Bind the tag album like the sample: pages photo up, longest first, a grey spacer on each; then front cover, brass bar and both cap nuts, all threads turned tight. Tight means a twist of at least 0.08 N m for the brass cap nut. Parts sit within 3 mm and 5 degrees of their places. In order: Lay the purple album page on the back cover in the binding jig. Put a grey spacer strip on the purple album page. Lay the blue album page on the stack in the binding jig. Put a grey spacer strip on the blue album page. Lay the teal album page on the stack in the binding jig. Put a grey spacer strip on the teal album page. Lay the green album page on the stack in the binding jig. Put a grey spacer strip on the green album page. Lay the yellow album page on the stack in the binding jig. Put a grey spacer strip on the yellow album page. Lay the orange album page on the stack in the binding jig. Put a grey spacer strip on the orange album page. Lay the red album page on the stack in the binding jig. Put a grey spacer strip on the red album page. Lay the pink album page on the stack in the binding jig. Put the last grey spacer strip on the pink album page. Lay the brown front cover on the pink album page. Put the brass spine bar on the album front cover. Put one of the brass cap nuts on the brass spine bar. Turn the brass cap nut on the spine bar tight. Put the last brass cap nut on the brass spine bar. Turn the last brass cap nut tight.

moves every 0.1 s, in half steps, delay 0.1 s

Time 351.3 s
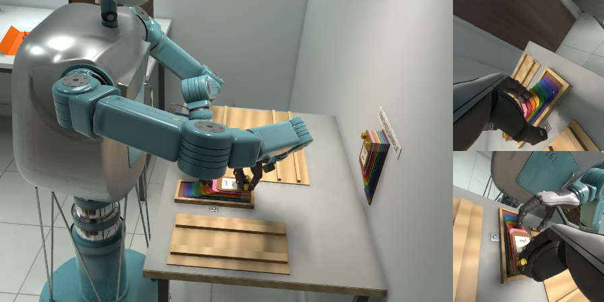C534 R527685491501600500431501572005t511536624i525556625m506555624e499619430 L501689506532595497506501600065t515493624i521413625m504413626e497668598

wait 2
Rt513522492i497488495m500497499 Lm501499500
Rt507511497i498494498m500499500
Rt500499500i500499500m500501500
Ri500501500m500501500
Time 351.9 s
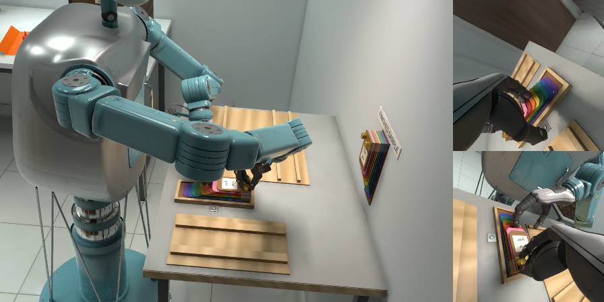C534 R528685491500600500434500575004t511536624i525558625m506552623e498618428 L501689506532595497506501600065t515493624i521413625m504413625e497668598

R497502498t500499500i500502500m500502500
Rt501499500i500503500m500503500
Rt501498500i500503500m500503500
Rt503493500i500506500m500510501
